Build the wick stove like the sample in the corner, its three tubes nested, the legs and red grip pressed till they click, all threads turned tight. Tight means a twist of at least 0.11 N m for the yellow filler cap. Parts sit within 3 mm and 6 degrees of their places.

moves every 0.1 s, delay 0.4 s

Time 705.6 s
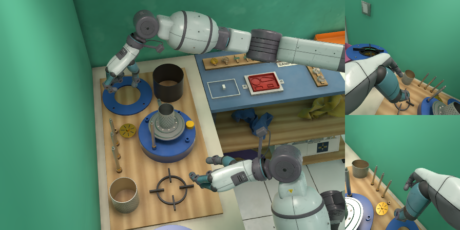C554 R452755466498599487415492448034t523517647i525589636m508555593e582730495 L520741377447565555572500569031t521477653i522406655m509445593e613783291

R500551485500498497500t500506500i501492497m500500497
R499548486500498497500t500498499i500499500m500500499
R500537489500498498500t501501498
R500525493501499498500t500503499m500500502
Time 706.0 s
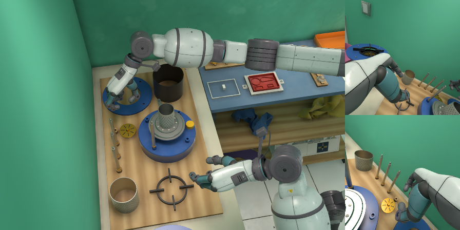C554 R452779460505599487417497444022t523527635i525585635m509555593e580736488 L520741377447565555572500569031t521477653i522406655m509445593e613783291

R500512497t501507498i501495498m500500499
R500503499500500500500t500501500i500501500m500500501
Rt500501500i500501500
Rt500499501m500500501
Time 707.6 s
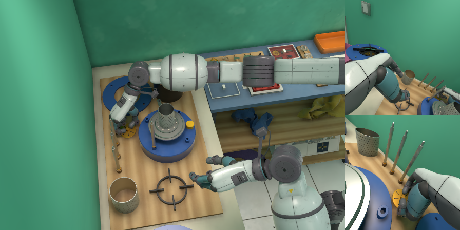C554 R451804456508599488418500442004t524539633i527573636m509554593e577742476 L520741377447565555572500569031t521477653i522406655m509445593e613783291

R500502500t501504498i501495497m500500497
Rt501507496i502491495m500499496
Rt501508496i502491495
Rt501509497i502490496m500500496
Rm500500496
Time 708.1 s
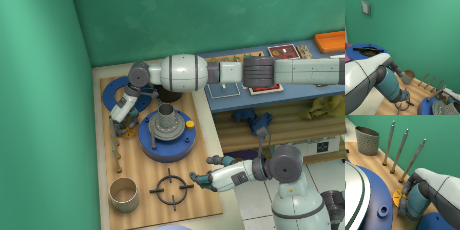C554 R451805456508599488418499442002t524541633i527571635m509555592e577742476 L520741377447565555572500569031t521477653i522406655m509445593e613783291

Ri501491496m500500496
Rm500500496
R500500500
R500494501i501491495m500500496
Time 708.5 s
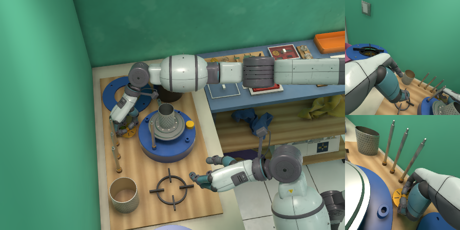C554 R451805456508599488418499442000t525541633i529570635m509554586e577742476 L520741377447565555572500569031t521477653i522406655m509445593e613783291

R501484502
R503469506500499500500m500500497
R506457509e506490523
R508450512m500501498
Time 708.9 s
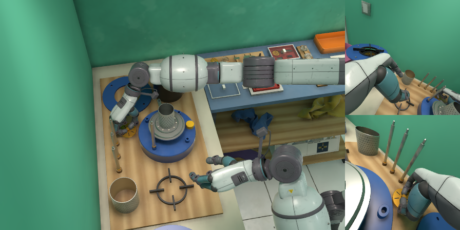C554 R451804456508599488418499442000t524541633i528570635m509554583e577742477 L520741377447565555572500569031t521477653i522406655m509445593e613783291

R508449512
R508450513
R507449512
R507449512
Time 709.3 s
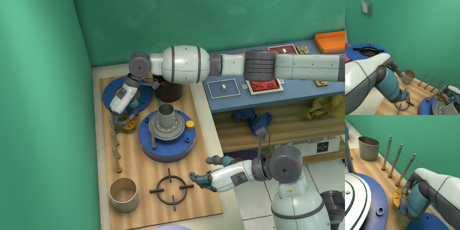C554 R453787460508599488419499442000t524541633i527570635m509554580e580739485 L520741377447565555572500569031t521477653i522406655m509445593e613783291

R508449512500499500500
R510451512e502480515
R513455509499499499500e504482516
R523469504
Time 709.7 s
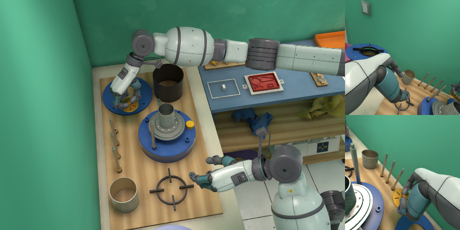C554 R457763465508599488419499441001t524541633i527570635m509555579e581733493 L520741377447565555572500569031t521477653i522406655m509445593e613783291

R534483495
R541495485
R542501476500499500500
R540506468
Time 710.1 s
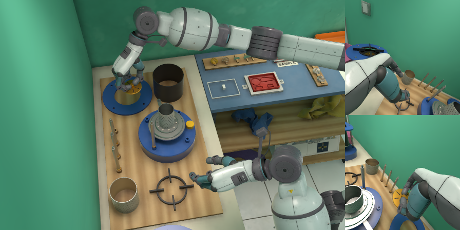C554 R465747468508599488420499441001t524541633i527570635m509555579e584727501 L520741377447565555572500569031t521477653i522406655m509445593e613783291

R536507463
R531509464
R526511470
R516511481499499499500
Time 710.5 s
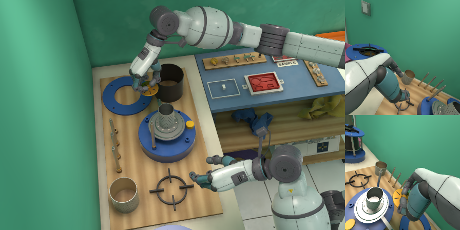C554 R482747457507599489420499440001t524541633i527570635m509555579e595736511 L520741377447565555572500569031t521477653i522406655m509445593e613783291

R507509492e504503502
R501506498
hold
hold
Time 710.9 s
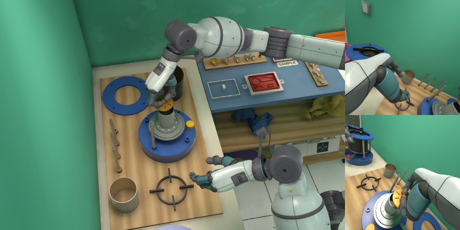C554 R491751446508599489420500440001t524541633i527570635m509555579e600742514 L520741377447565555572500569031t521477653i522406655m509445593e613783291

hold
R501499500499500500500
R501500501497500500500
R501502502495500500500
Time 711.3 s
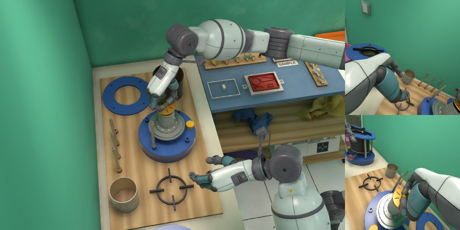C554 R492752446508599488420499439001t524541633i527570635m509555579e600742514 L520741377447565555572500569031t521477653i522406655m509445593e613783291

R501504502
R500505501
R500504500
R500505499
R500505500
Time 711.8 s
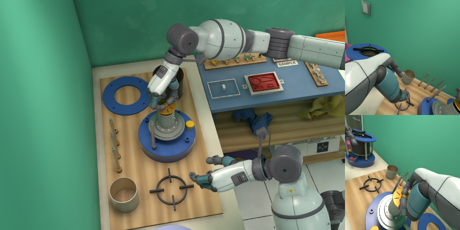C554 R492753446508598484420497439001t524541633i527570635m509555579e602743515 L520741377447565555572500569031t521477653i522406655m509445593e613783291

R500505500
hold
hold
hold
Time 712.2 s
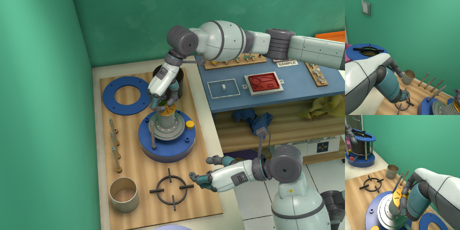C554 R492755446508598484420497439001t524541633i527570635m509555579e602744515 L520741377447565555572500569031t521477653i522406655m509445593e613783291

Rt501504499i501495498
R500501500500499500500t500500501i500499500
Rt500499500i500501500
R500500500t500499500
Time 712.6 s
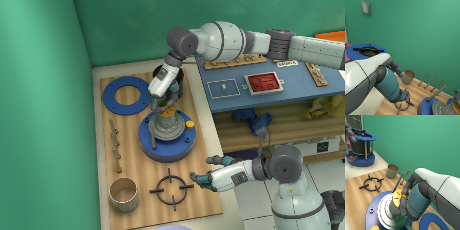C554 R492756446508598484420497440001t524541633i527570635m509555579e603744515 L520741377447565555572500569031t521477653i522406655m509445593e613783291

R500494501t500499499i500501499
R499485501t500498500
R498474503498501500500t500495500i499505499m500500501
R496468504497502499500t500492501i498510500m500499507
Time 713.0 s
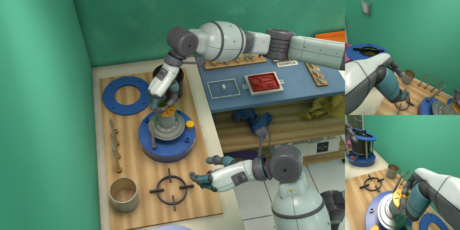C554 R492755446508598484421497439003t524540633i527572636m509555579e602744515 L520741377447565555572500569031t521477653i522406655m509445593e613783291

R495473507497502498500t500491500i498512500m500498509
R494482508497502498500t500495500m500499509
R496493506t500499500m500501507
R498498502499500500500i500501500m500501505
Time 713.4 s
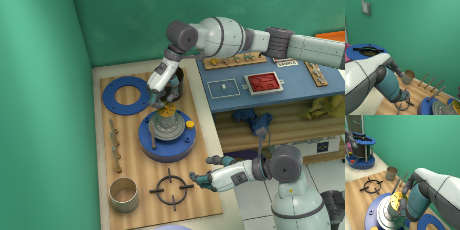C554 R491744448509598481420496440012t524534633i526579635m509554583e600741515 L520741377447565555572500569031t521477653i522406655m509445593e613783291

hold
hold
R500499500m500500501
Rt501497505i499505507m500500506
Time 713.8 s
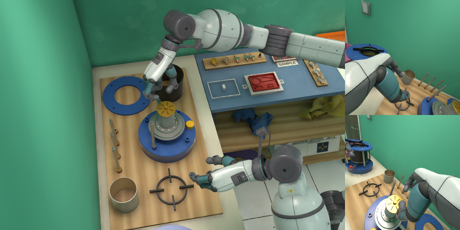C554 R490741449510597478419495441018t524531633i525585635m509554592e599739514 L520741377447565555572500569031t521477653i522406655m509445593e613783291

Rt501486516i499519517m499502525
Rt500470520i501535518m497527550
Rt500465514i503534511m497567554
Rt499470504i506525501m498565535
Rt497484499m500548512
